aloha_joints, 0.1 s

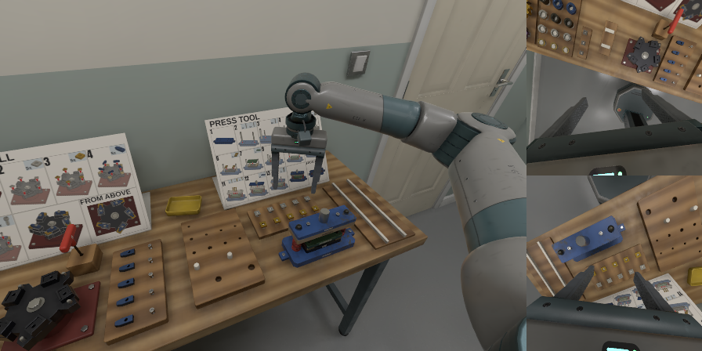R joints 86 53 -77 107 -89 101 87, 579 -320 982, 0 0 -100, 55 83 -1, 94. L joints 113 75 -81 128 -65 111 -98, 391 402 1125, 0 0 -100, 41 -91 0, 128. Torso joints 677. Base. Camera 135 -33 1416, 73 -31 -61, -39 -92 0
[1.979, 1.316, -1.411, 2.226, -1.129, 1.936, -1.719, 1.00, 1.507, 0.932, -1.343, 1.861, -1.559, 1.754, 1.512, 0.73, 0.677, 0.000, 0.000, 0.000]

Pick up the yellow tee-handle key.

[1.980, 1.316, -1.410, 2.227, -1.128, 1.936, -1.718, 1.00, 1.504, 0.916, -1.343, 1.845, -1.565, 1.753, 1.421, 0.73, 0.677, 0.000, 0.000, 0.000]
